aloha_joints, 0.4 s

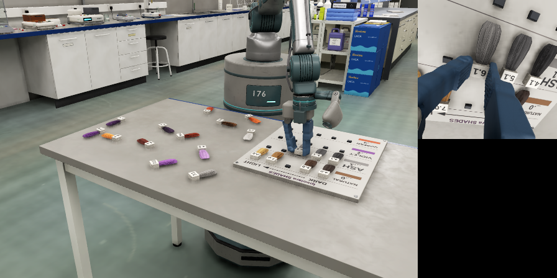R joints -6 55 92 9 30 28, 636 84 30, 5 9 -99, 49 86 10, 25. Torso joints 264. Base. Camera 1616 -144 478, -92 -6 -39, -6 100 0
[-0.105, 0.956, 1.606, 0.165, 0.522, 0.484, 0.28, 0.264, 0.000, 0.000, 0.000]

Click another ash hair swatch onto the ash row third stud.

[-0.105, 0.980, 1.593, 0.167, 0.512, 0.482, 0.00, 0.264, 0.000, 0.000, 0.000]
